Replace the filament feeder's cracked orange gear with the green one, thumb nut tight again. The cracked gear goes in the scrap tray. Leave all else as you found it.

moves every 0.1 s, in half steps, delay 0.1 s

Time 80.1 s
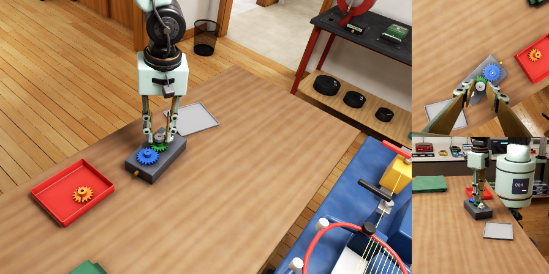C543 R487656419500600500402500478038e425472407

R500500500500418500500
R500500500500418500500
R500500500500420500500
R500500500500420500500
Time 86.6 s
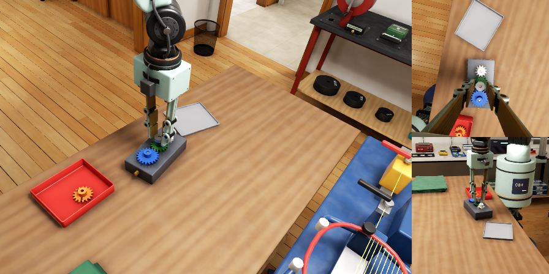C543 R487657418500600500581500441038e425472407

R500500500500418500500
R500500500500420500500
R500500500500420500500
R500500500500418500500
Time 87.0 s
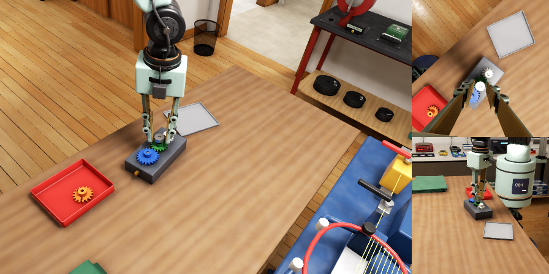C543 R487657419500600500600500506038e425472407

R500500500500418500500
R500500500500418500500
R500500500500418500500
R500500500500418500500
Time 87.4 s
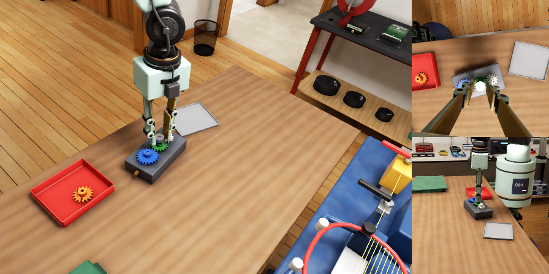C543 R487657419500600500577500563038e425472407

R500500500500420500500
R500500500500420500500
R500500500500418500500
R500500500500418500500
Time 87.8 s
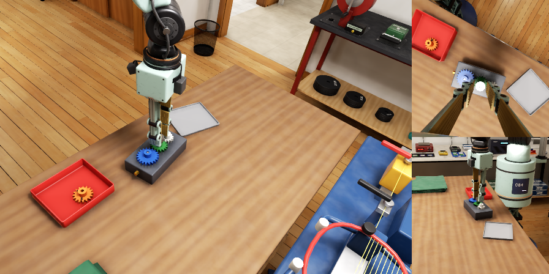C543 R487657419500600500527500596038e425472407

R500500500500418500500
R500500500500418500500
R500500500500420500500
R500500500498420500500
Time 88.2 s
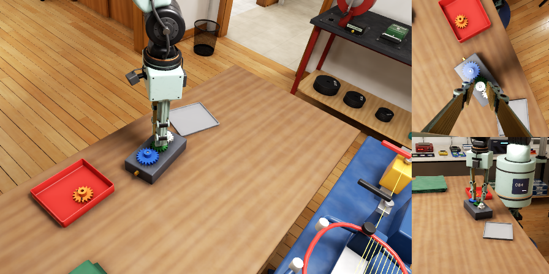C543 R487657419500600500466500594038e425472407

R500500500498418500500
R500500500500418500500
R500500500500418500500
R500500500500418500500
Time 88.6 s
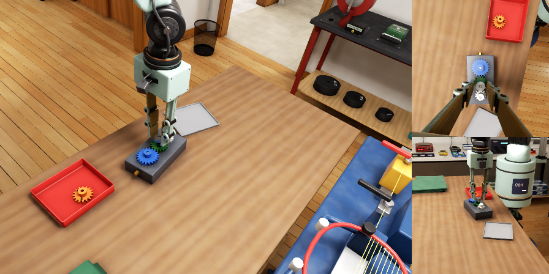C543 R487657418500600500418500557038e425472407

R500500500500420500500
R500500498500420500500
R500500500500418500500
R500500500500418500500
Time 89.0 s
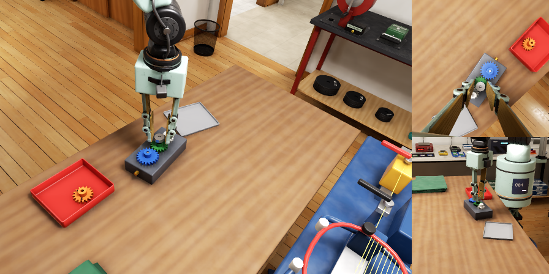C543 R487657418500600500400500500038e425472407

R500500500500418500500
R500500500500420500500
R500500500500420500500
R500500500500418500500
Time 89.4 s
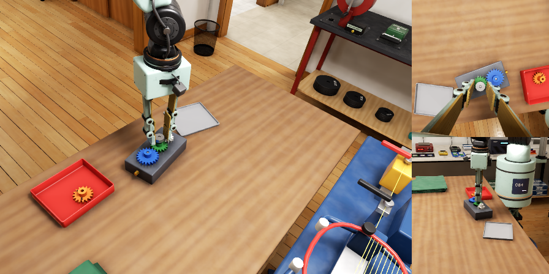C543 R487657418500600500414500448038e425472407

R500500500500418500500
R500500500500426500500
R500500500500456500500
hold
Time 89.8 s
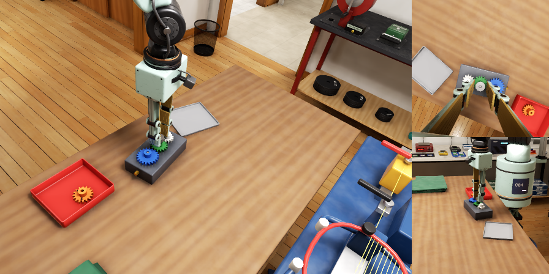C543 R487657418500600500462500407038e425472407

hold
R500500500500502500462
hold
hold
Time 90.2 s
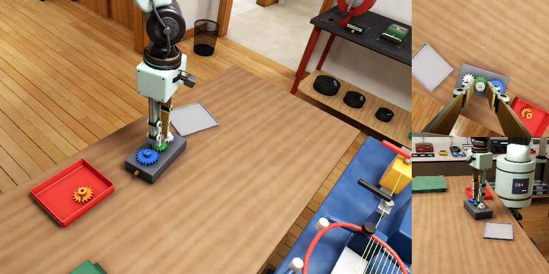C543 R487657418500600500464500407036e425472407

hold
hold
hold
R500500500500508500500
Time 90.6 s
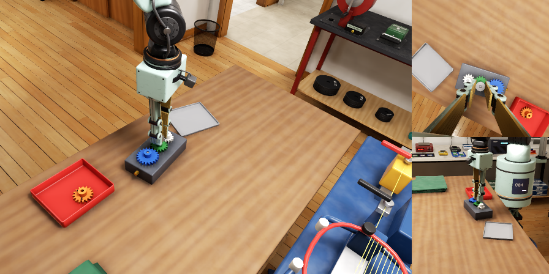C543 R487657418500600500464500407027e425472407

R500500500500536500500
R500500500500566500500
R500500500500580500500
R500500500500582500500
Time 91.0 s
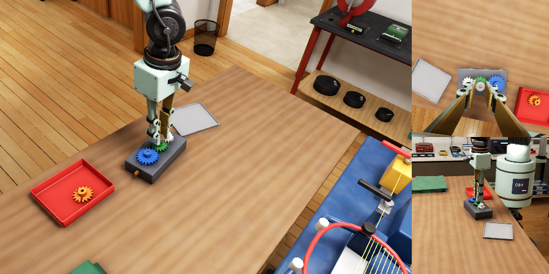C543 R487657418500600500435500424027e425472407

R500500500500582500500
R500500500500582500500
R500500500500582500500
R500500500500582500500
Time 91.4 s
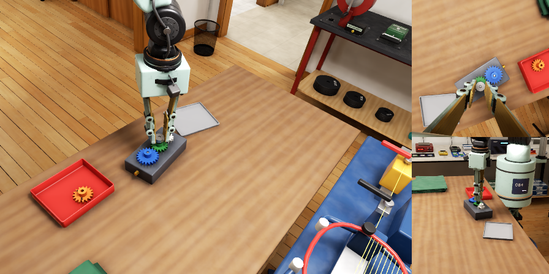C543 R487657418500600500405500469027e425472407

R500500500500582500500
R500500500500582500500
R500500500500580500500
R500500500500580500500
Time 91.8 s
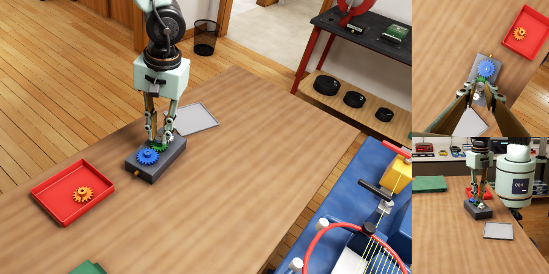C543 R487657418500600500407500537027e425472407

R500500500500582500500
R500500500500582500500
R500500500500582500500
R500500500500582500500
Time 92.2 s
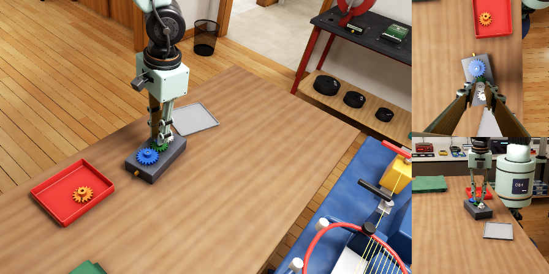C543 R487657418500600500445500583027e425472407

R500500500500582500500
R500500500500582500500
R500500500500582500500
R500500500500580500500
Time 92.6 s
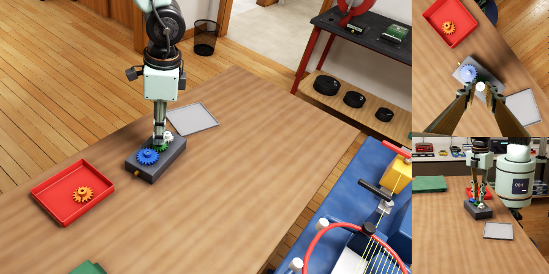C543 R487657419500600500504500600027e425472407

R500500500500580500500
R500500500500582500500
R500500500500582500500
R500500500500582500500
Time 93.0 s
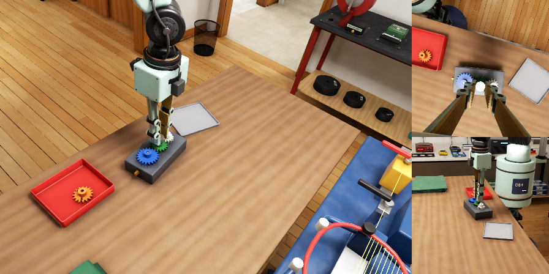C543 R487657419500600500554500584027e425472407

R500500500500582500500
R500500500500582500500
R500500500500582500500
R500500500500582500500
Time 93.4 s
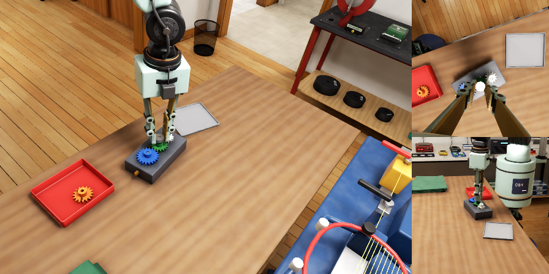C543 R487657419500600500595500530027e425472407

R500500500500582500500
R500500498500580500500
R500500498500580500500
R500500500500582500500
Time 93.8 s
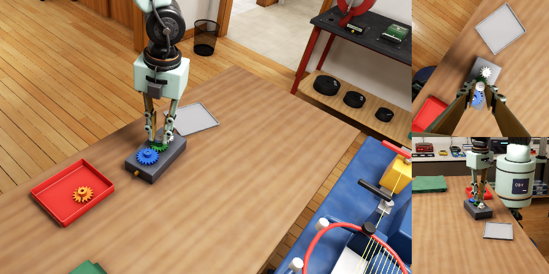C543 R487657419500600500595500470027e425472407

R500500500500582500500
R500500500500582500500
R500500500500582500500
R500500500500566500500
